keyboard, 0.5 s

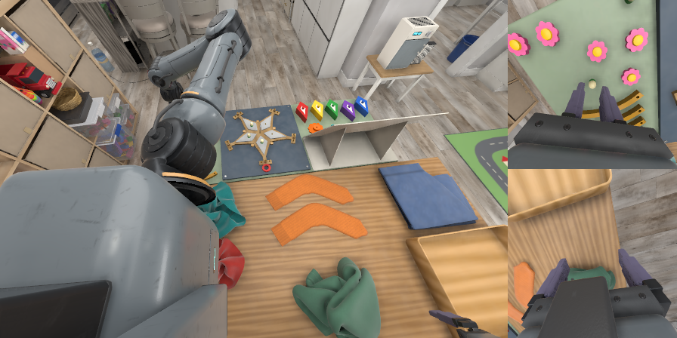R 478 560 -188, 14 99 3, 5 2 -100, 94. L -314 653 561, 0 100 0, 93 0 -38, 30. Base. Head 86 63. Camera 706, 0 89 45, 100 0 0

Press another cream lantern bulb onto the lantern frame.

L> a1 f32
